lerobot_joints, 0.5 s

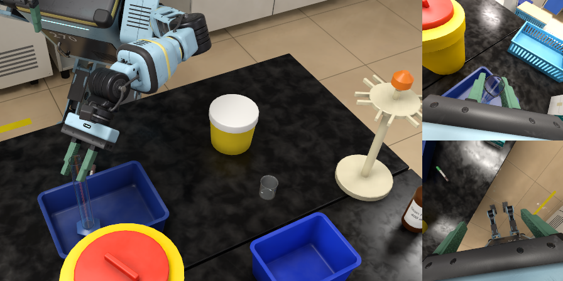R joints 166 2 -84 66 -53 112 -106, 431 25 348, 0 0 -100, 0 -100 0, 110. L joints -23 138 62 70 99 -45 -160, 762 335 234, 76 -13 -64, -16 -99 0, 30. Torso joints 298. Camera 1399 789 1101, -68 -16 -71, -28 96 5
{"right_j1.pos": 165.6, "right_j2.pos": 2.4, "right_j3.pos": -83.6, "right_j4.pos": 66.2, "right_j5.pos": -52.8, "right_j6.pos": 111.6, "right_j7.pos": -106.4, "right_grip.pos": 100, "left_j1.pos": -23.0, "left_j2.pos": 138.0, "left_j3.pos": 61.7, "left_j4.pos": 70.2, "left_j5.pos": 99.3, "left_j6.pos": -45.0, "left_j7.pos": -160.4, "left_grip.pos": 27, "t1.pos": 297.9}

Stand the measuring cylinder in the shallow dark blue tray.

{"right_j1.pos": 165.5, "right_j2.pos": 2.4, "right_j3.pos": -83.7, "right_j4.pos": 66.1, "right_j5.pos": -52.9, "right_j6.pos": 111.6, "right_j7.pos": -106.5, "right_grip.pos": 100, "left_j1.pos": -23.6, "left_j2.pos": 137.4, "left_j3.pos": 60.9, "left_j4.pos": 71.6, "left_j5.pos": 98.1, "left_j6.pos": -43.5, "left_j7.pos": -159.1, "left_grip.pos": 22, "t1.pos": 297.9}
